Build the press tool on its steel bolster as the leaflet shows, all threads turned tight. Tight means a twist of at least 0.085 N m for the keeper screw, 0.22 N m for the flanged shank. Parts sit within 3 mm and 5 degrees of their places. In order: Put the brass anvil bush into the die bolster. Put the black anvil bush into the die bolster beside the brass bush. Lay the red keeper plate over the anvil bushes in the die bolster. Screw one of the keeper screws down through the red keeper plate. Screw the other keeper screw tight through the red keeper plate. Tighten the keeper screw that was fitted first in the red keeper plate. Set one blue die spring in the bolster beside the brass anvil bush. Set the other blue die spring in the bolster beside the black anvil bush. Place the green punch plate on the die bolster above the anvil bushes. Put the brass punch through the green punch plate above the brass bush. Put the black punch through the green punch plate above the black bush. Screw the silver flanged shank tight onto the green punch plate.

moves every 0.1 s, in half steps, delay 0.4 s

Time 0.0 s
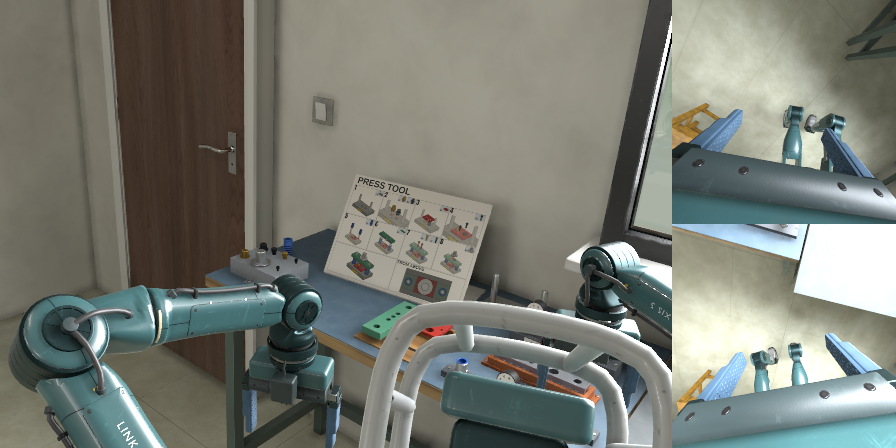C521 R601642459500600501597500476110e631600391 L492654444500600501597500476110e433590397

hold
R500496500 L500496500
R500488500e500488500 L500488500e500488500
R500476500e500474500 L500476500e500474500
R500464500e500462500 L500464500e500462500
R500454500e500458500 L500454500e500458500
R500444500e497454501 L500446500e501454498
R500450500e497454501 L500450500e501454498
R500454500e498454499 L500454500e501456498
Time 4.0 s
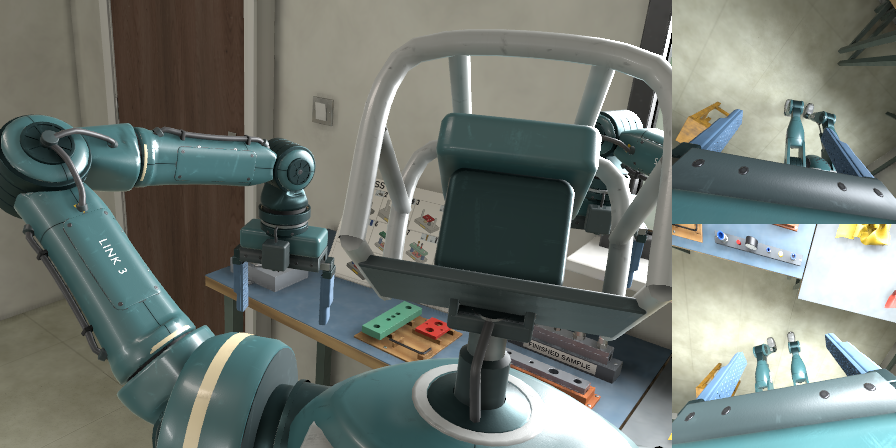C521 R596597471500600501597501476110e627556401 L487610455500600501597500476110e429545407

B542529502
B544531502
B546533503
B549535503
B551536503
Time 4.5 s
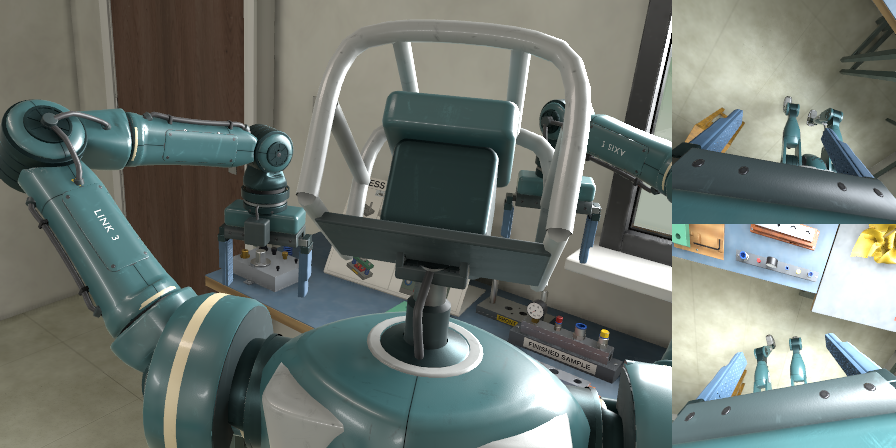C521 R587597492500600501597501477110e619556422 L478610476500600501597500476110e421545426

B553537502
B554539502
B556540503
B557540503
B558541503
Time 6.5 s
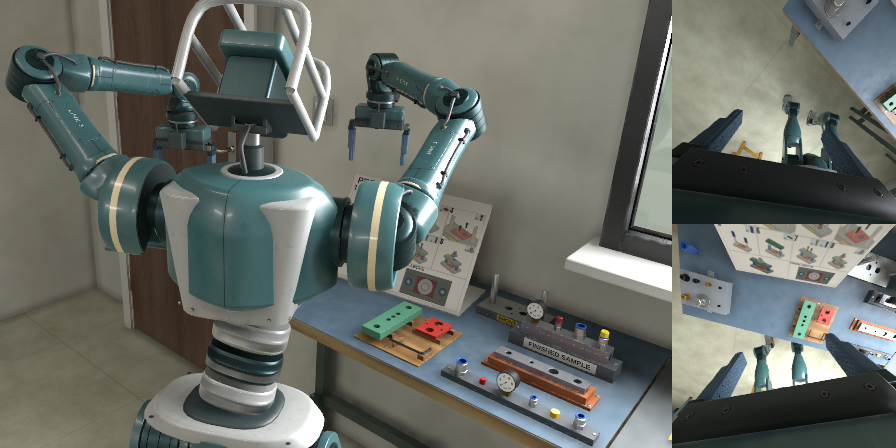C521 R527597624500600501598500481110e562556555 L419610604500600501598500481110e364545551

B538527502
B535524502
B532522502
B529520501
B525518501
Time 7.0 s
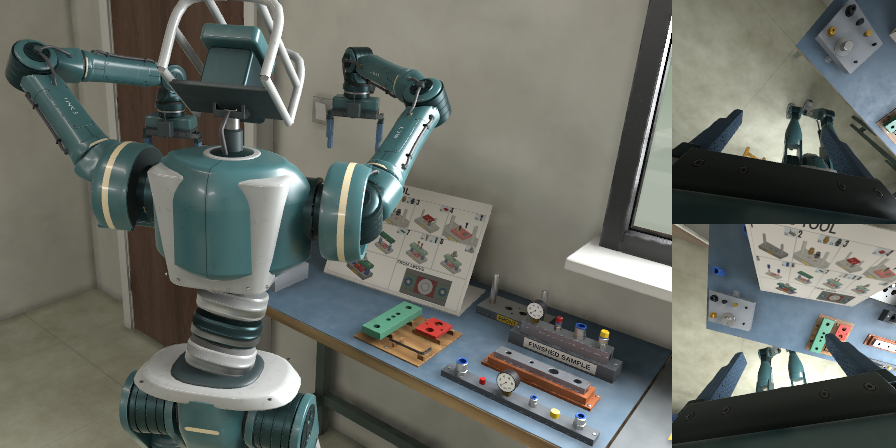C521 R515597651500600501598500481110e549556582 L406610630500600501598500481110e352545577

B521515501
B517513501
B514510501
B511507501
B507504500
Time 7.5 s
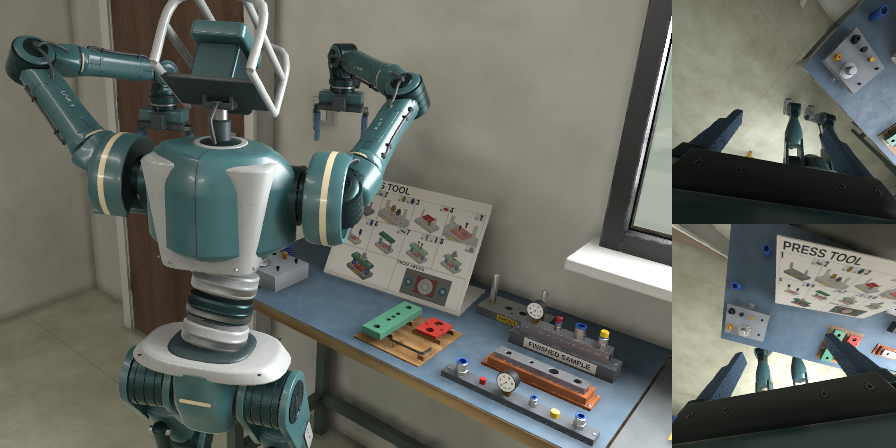C521 R506597668500600501598500482110e541556601 L398610647500600501598500482110e343545595

hold
hold
hold
hold
hold
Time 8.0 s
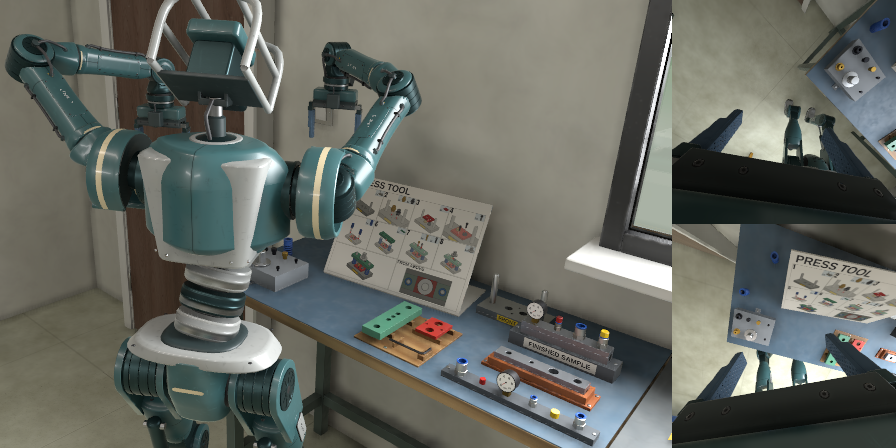C521 R503597675500600501598500482110e537556609 L395610653500600501598500482110e339545602

R478522500500504500460
R456546499500510500460
R436566499500516500460
R429576500500518500460
R424580497500520500460
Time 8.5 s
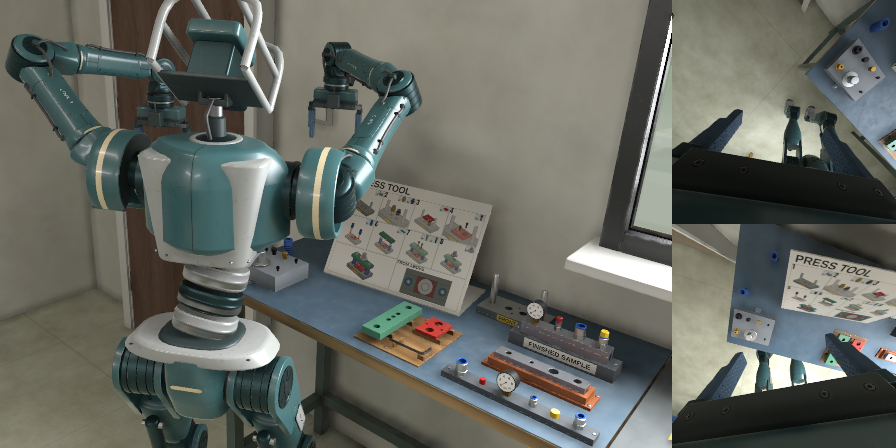C521 R503597675500600501598501482110e537556609 L395610653500600501598500482110e339545602

R423580499500522500460e460516528
R423578499500524500463
R425578500500524500500
R425578500500524500500
R425578500500524500500
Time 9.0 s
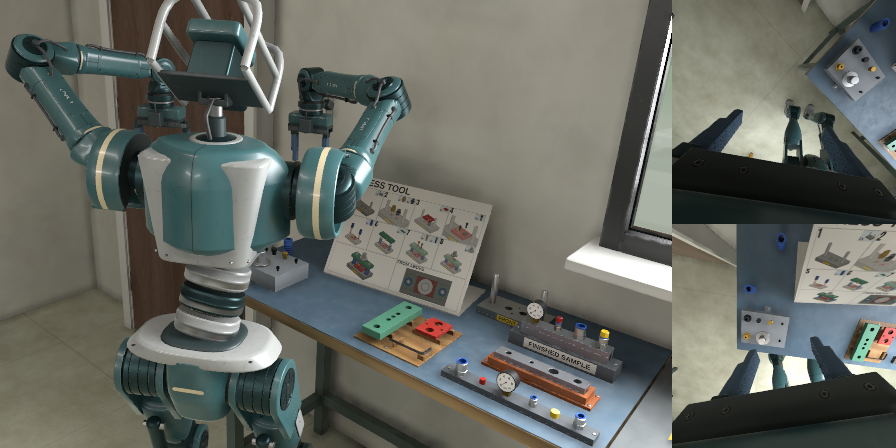C521 R485616675500600501594500467067e532560615 L395610653500600501598500482110e339545602

R423578499500524500500
R423580499500524500500
R425580500502524501500e434538522
R428580499502522501500e434540517
R436584499500520500500e438548515
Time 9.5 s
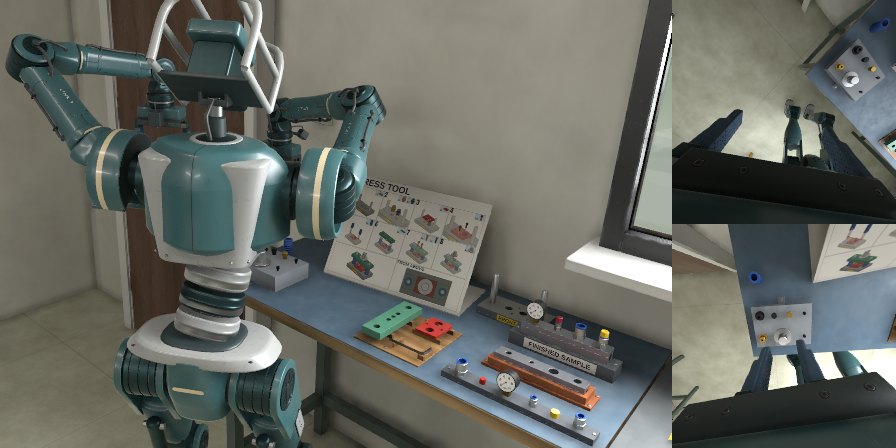C521 R465637675501600500585500447035e519566623 L395610653500600501598500482110e340545602

R447590499499518502500
R465588499501514503500
R482578500502508501500e485560508
R496560500e495550506
R500544500
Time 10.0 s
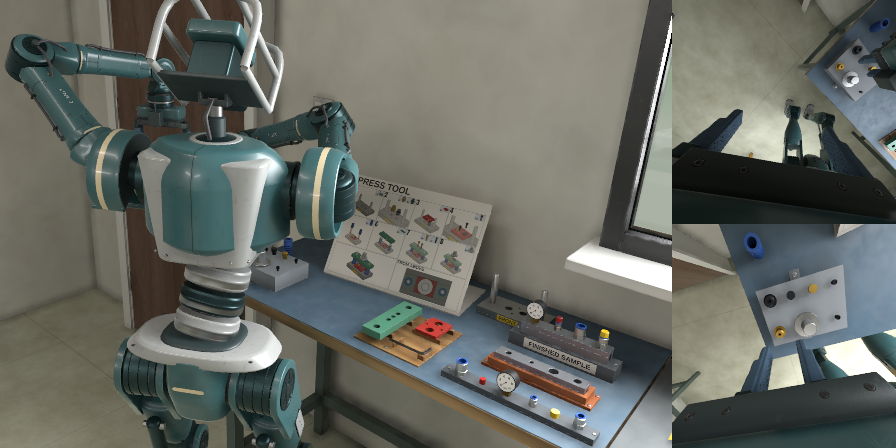C521 R447658674501600500572499431035e502578628 L395610653500600501598500482110e340545602

R502524501
hold
hold
hold
hold
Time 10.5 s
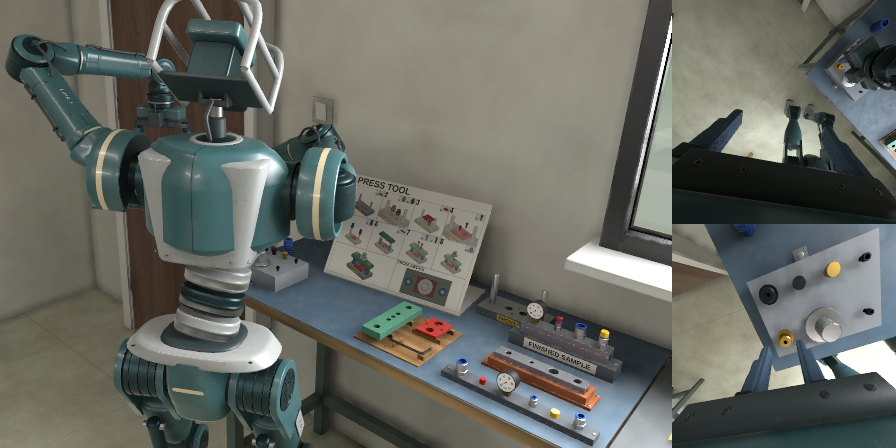C521 R443675674500600500568500427035e497591630 L395610653500600501598500482110e339546602

R501512498
R502526496
R501536498e499530502
R500534500e502536501 Le500498500
R500526500e503526499
R500514500e497514501
Re500504500
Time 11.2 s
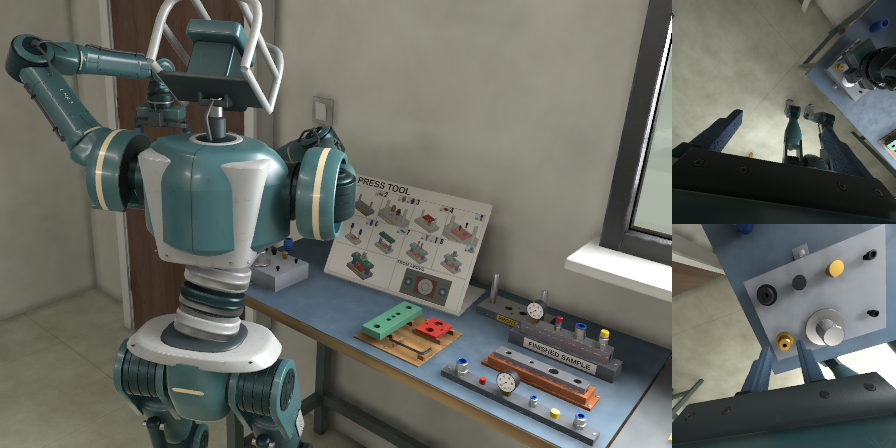C521 R443678674500600500569500427035e496593630 L395610653500600501598500482110e339546602

hold
hold
hold
R500500500500502500466
hold
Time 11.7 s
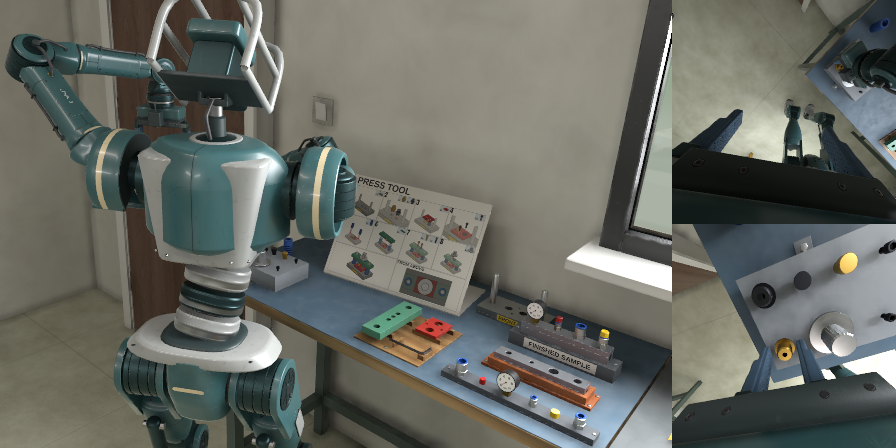C521 R443684674500600500569500427035e496599630 L395610653500600501598500482110e340545602

R500500500500500500500
hold
R500496500
R500478500
R503454499
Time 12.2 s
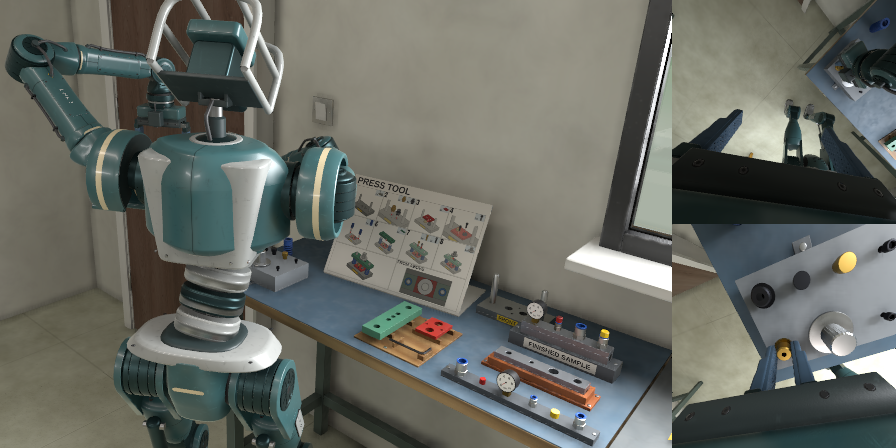C521 R443684674500600500568500427020e497599630 L395610653500600501598500482110e340546602

R512428494500504500500
R526416488500506500500
R552426478500506500500
R578450466498508499500
R592474460498508499500
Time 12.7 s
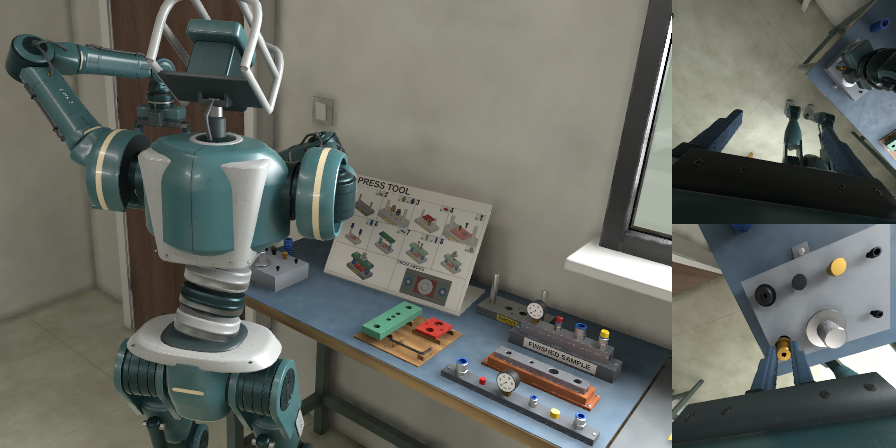C521 R444677674500600500568500427019e498596631 L395610653500600501598500482110e340546602

R598492456498508499500e594462474
R601500455498508499500
R601500455498510499500
R600500457498510499500
R600500457500510500500
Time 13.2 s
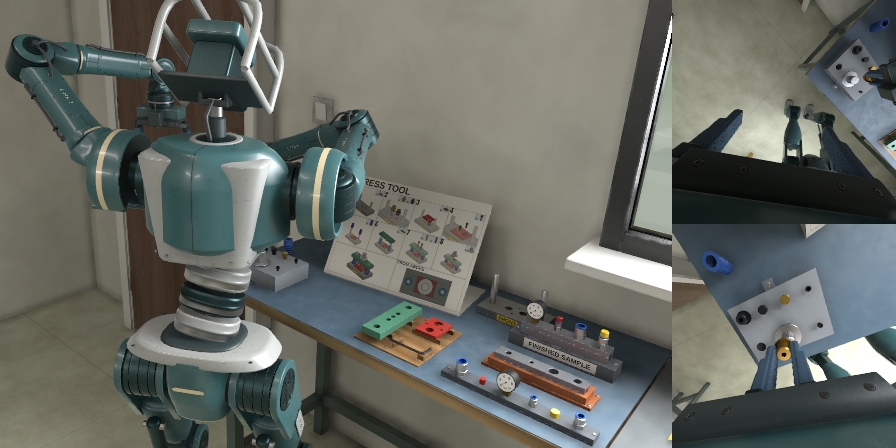C521 R461663666500600501563501422019e516581628 L395610653500600501598500482110e340546602

R600500457500510500500e584484445
R593500458498508499500e572488446
R557500474498506499500e543494465
R520500490
hold
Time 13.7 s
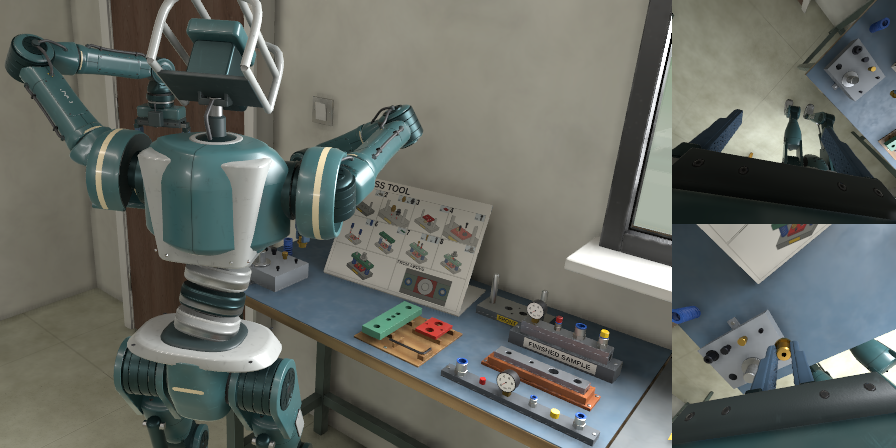C521 R487663655500600501556501417019e540575618 L395610653500600501598500482110e339545602

hold
R539500483500504500500e541518471
R581500465500508500500e574526438
R601500455500510500500e589536414
R600498457500510500500e579532407
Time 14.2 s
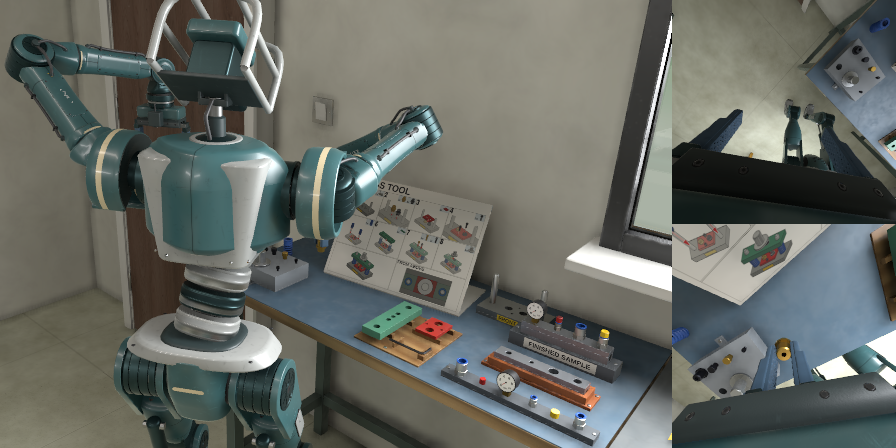C521 R497663650500600500553500415019e550574610 L395610653500600501598500482110e339545602

R598500456500510500500e571542401
R598500456500510500500
R598500456498512499500
R598500458498512499500
R598500458498510499500e529534401
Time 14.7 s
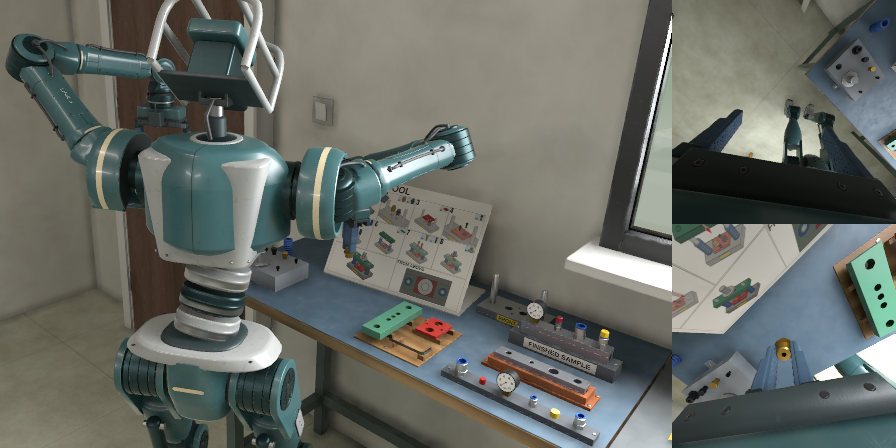C521 R519663641499600500547501411019e567581594 L395610653500600501598500482110e340545602

R600500457501510498500
R600498457501510498500
R598498456500510500500
R598500458500510500500
R599500459498510499500
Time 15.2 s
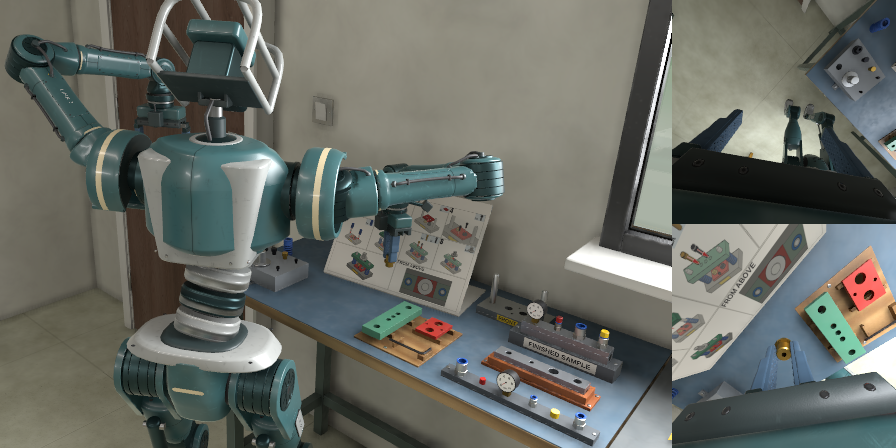C521 R545664629499600500538500407019e579589568 L395610653500600501598500482110e340546602

R601500459498510499500
R600500461500510500500
R603500474501510498500
R604500490499510497500
R606500510499510497500
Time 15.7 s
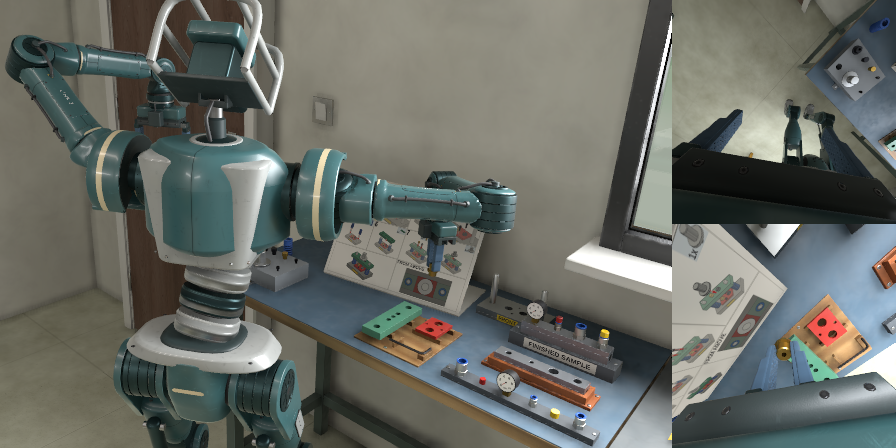C521 R571663618499600500529500404019e580598545 L395610653500600501598500482110e340546602

R605500526501510498500
R602504537501508498500e507472570
R595514543500508500500e501470587
R580538540501508498500e500482589
R563562534501508498500e496506582
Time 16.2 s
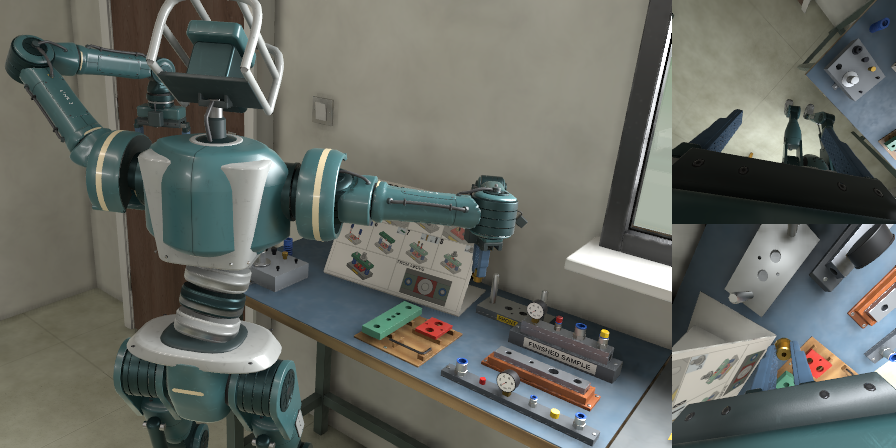C521 R599664614500600500520500402019e579599541 L395610653500600501598500482110e340546602

R536576522501506498500
R515576511501504498500
R503560504
R499542502500502500500
R497522501
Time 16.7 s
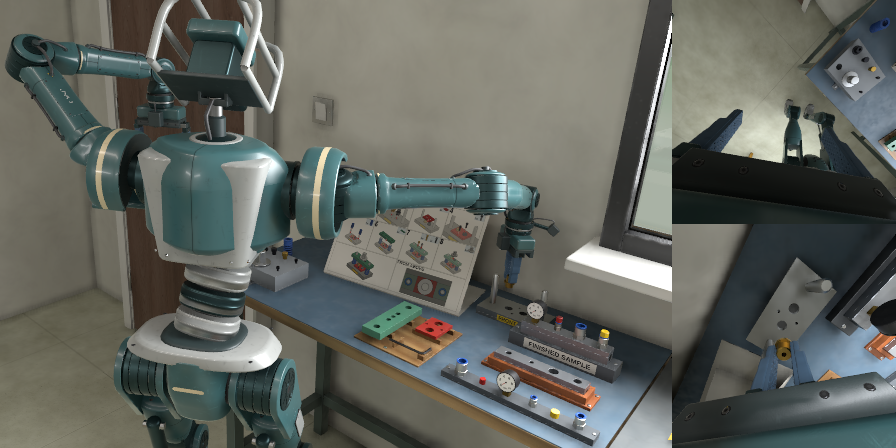C521 R620673623499600500513500401019e580595562 L395610653500600501598500482110e339545602

hold
hold
hold
R500500500
hold
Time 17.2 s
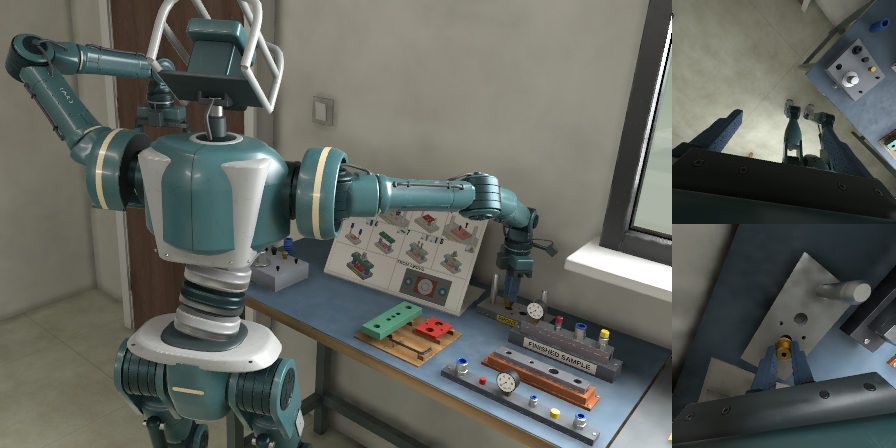C521 R621685623500600500511500401019e579600569 L395610653500600501598500482110e339545602

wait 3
R501502498
R502504496
R502504496
R501504498
R501504498
R500506500
R500508500
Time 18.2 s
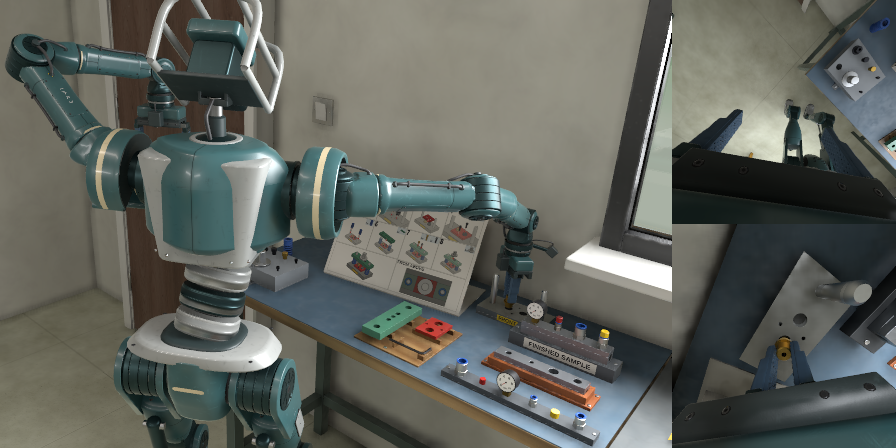C521 R621685623500600500511500401019e579600569 L395610653500600501598500482110e340545602

R500512500
R500514500
R499514502
R499508502
hold
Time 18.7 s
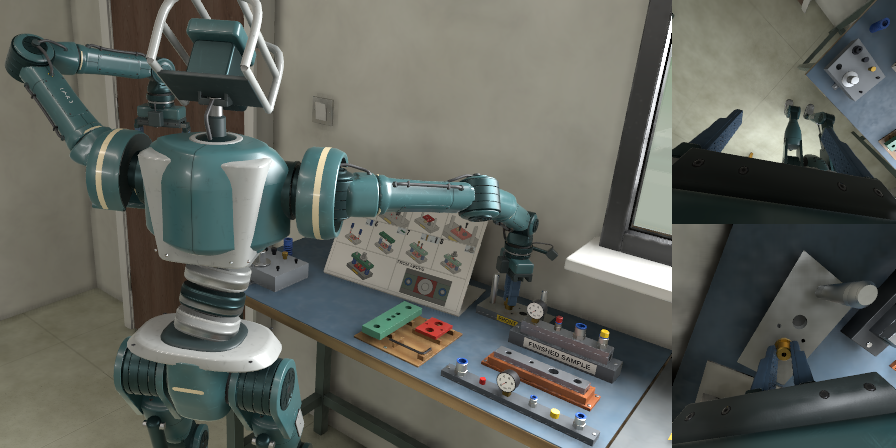C521 R621687623500600500511500401019e579601569 L395610653500600501598500482110e340545602

hold
R500502500500500500515
hold
hold
hold
R501488498
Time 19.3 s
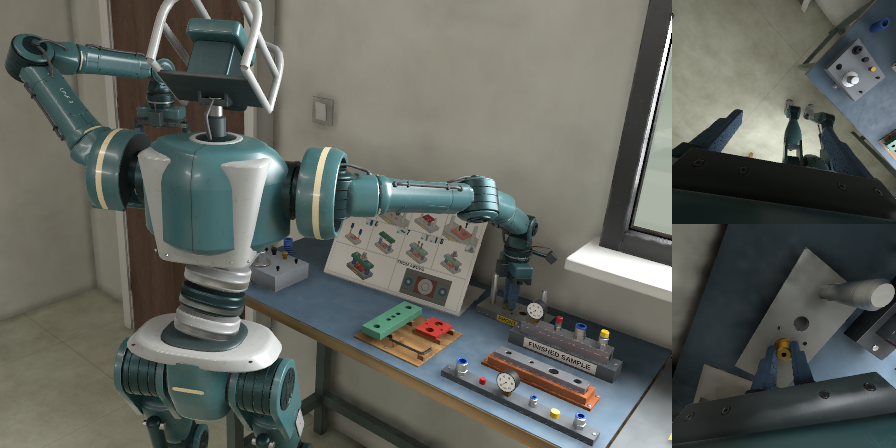C521 R621689623500600500511500401019e578602570 L395610653500600501598500482110e340545602

R501466498
R500438500500502500500
R497416501500504500500
R485408490500504500500
R465412477500504500500
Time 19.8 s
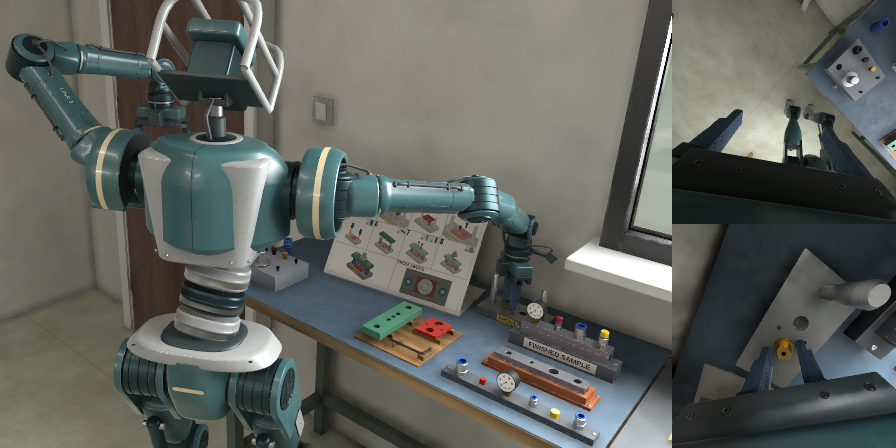C521 R621688623500600500511500401034e578602570 L395610653500600501598500482110e340545602

R443432462500506500500
R424460451500506500500
R411484445499506502500
R404496446499508502500
R400502459499508502500e485524438
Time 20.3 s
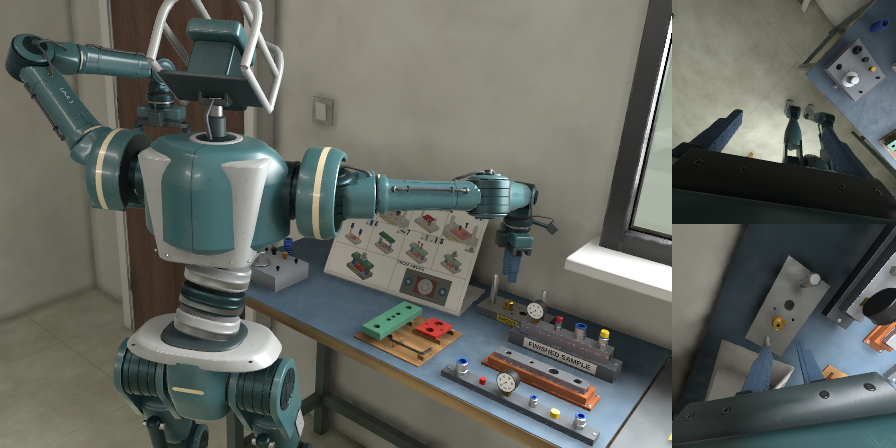C521 R616667620500600500508500400034e580596558 L395610653500600501598500482110e340545602

R394504481497506501500e491518463
R395502508499506502500
R400502530499508502500
R403502547499508502500
R405502555499508502500
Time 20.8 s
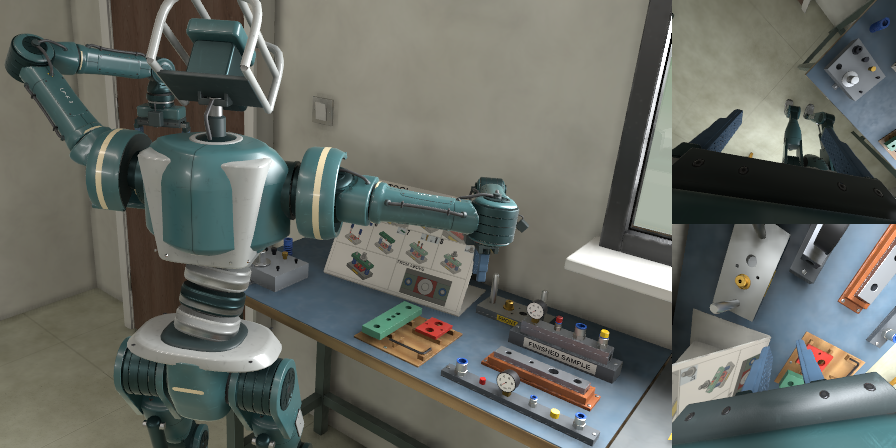C521 R592663608501600501501501400034e578600535 L395610653500600501598500482110e340545602

R406502557499508502500
R406500557499508502500
R406500557500508500500e498470592
R408500558500508500500e494470597
R408500558502508501500e484470599
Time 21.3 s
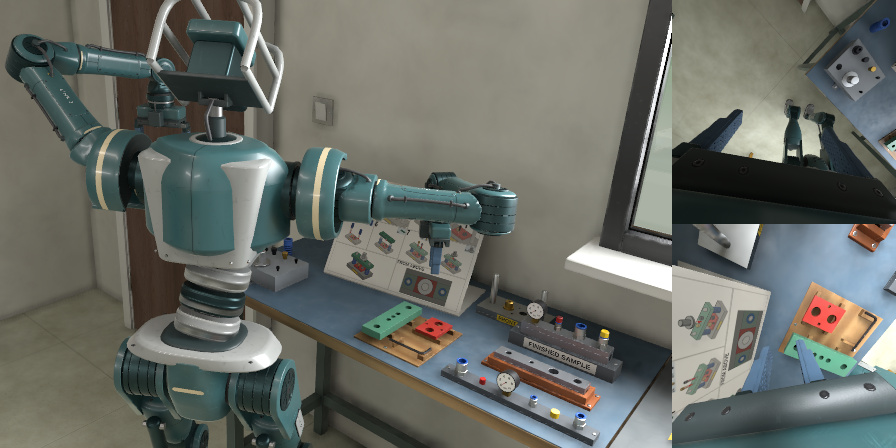C521 R566663618500600500494500400034e580598543 L395610653500600501598500482110e340545602

R409502556501508503500e478480598
R411498557500508500500e472484597
R408498558500508500500e465484598
R409502556500508500500e453488599
R408500558502508501500e447488592
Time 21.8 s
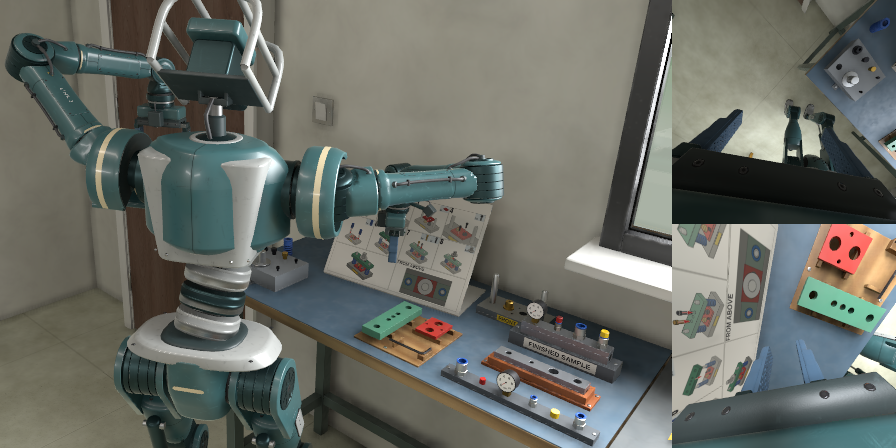C521 R542664633500600500487500401034e579591568 L395610653500600501598500482110e340545602

R408500558502508501500
R409498556502508501500
R409500556500506500500
R408500558500506500500
R406500557500508500500
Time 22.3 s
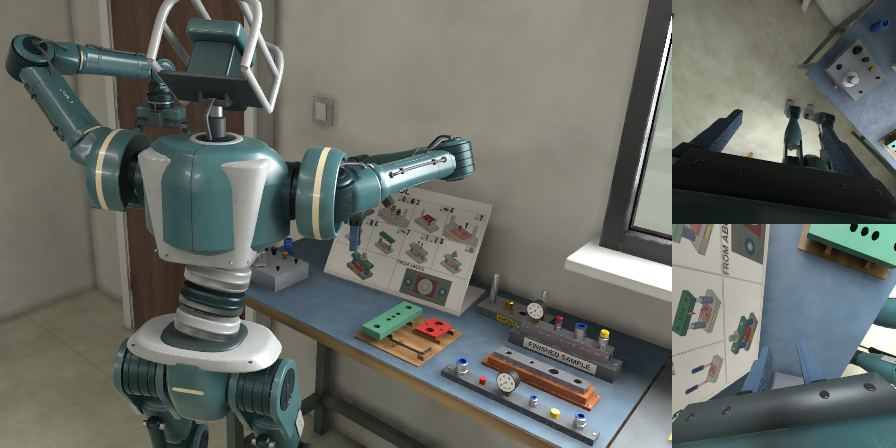C521 R518663648500600500480500402034e568587594 L395610653500600501598500482110e340545602

R408500558502508501500
R409500556502506501500e411504557
R409500556502506501500
R408500558502506501500
R408500558502506501500
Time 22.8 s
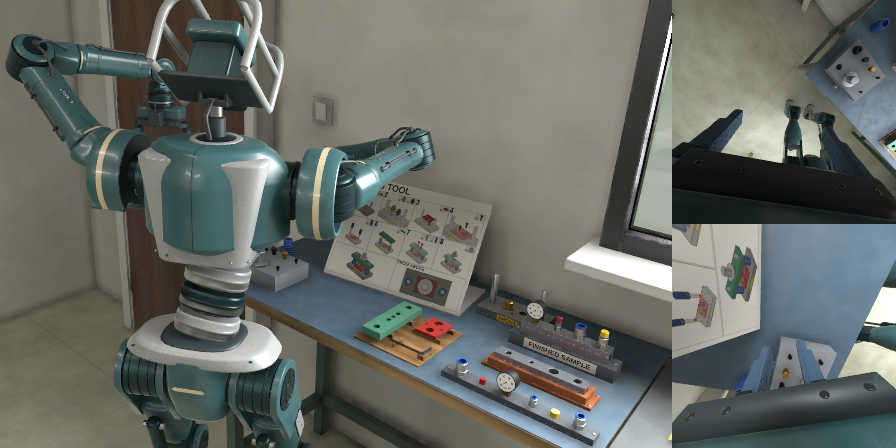C521 R493663664500600499473499404034e549588615 L395610653500600501598500482110e340545602

R411506557502506501500
R414516555500506500500
R427532547
R449548533503504499500
R474554518
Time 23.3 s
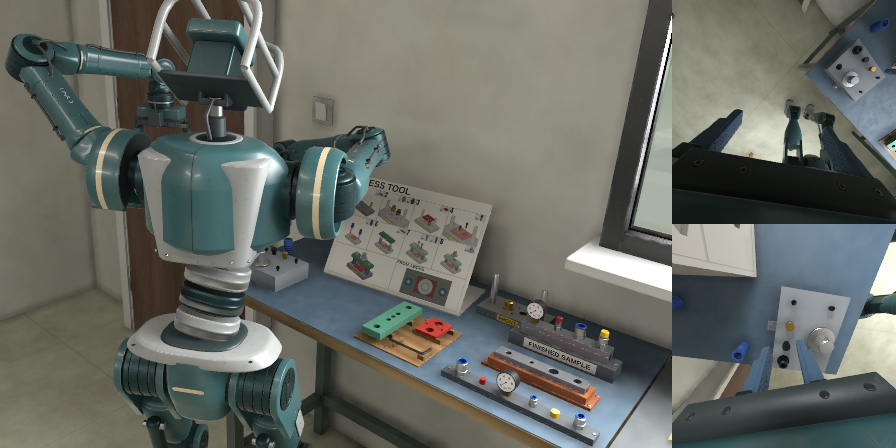C521 R471663677500600500468500405034e524591627 L395610653500600501598500482110e340545602

R491548509
R498532504
hold
hold
hold
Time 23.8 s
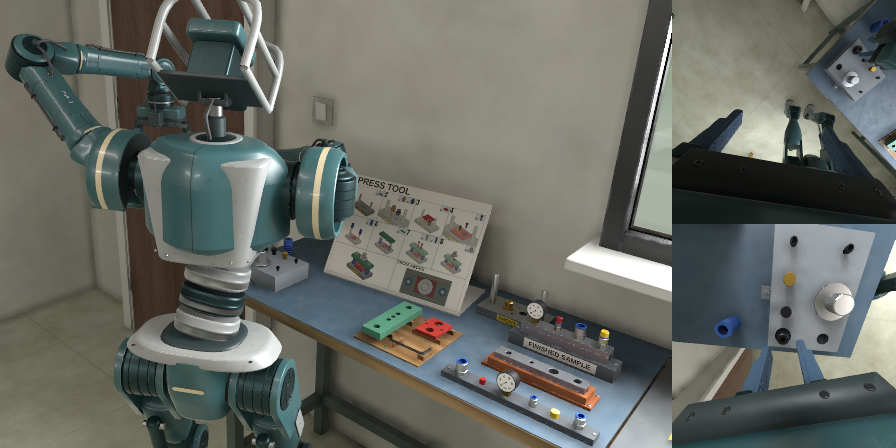C521 R455674688500600500464500407034e501601631 L395610653500600501598500482110e340545602

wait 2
R503510499
R504520500
R504530500
R500532500
R498526499
